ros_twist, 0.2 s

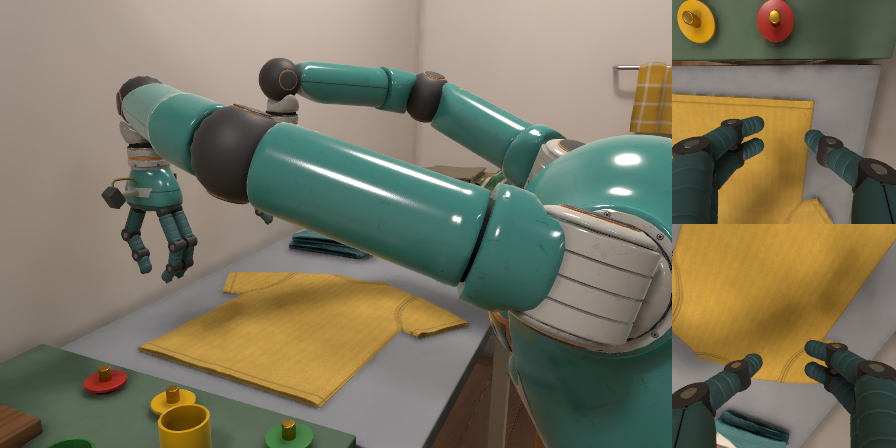R 566 -189 171, 0 0 -100, 92 40 0, 40, tips 0 -29 145, 12 27 146, -12 27 146. L 648 67 146, -1 1 -100, 99 -17 -1, 38, tips 0 28 145, 12 -27 146, -12 -27 146. Base. Camera 130 736 425, 33 -91 -26, -94 -34 -1

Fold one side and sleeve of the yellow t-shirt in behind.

right_twist: {linear: {x: 0.144, y: -0.085, z: -0.094}, angular: {x: 0.00, y: -0.01, z: -0.60}}
right_gripper: {position: 0.040}
right_thumb: {thumb_x: 0.000, thumb_y: 0.000, thumb_z: 0.000}
right_index: {index_x: 0.000, index_y: 0.000, index_z: 0.000}
right_middle: {middle_x: 0.000, middle_y: 0.000, middle_z: 0.000}
left_twist: {linear: {x: 0.039, y: -0.027, z: -0.075}, angular: {x: 0.00, y: 0.00, z: 0.00}}
left_gripper: {position: 0.040}
left_thumb: {thumb_x: 0.000, thumb_y: 0.000, thumb_z: 0.000}
left_index: {index_x: 0.000, index_y: 0.000, index_z: 0.000}
left_middle: {middle_x: 0.000, middle_y: 0.000, middle_z: 0.000}
cmd_vel: {linear: {x: 0.000, y: 0.000}, angular: {z: 0.00}}
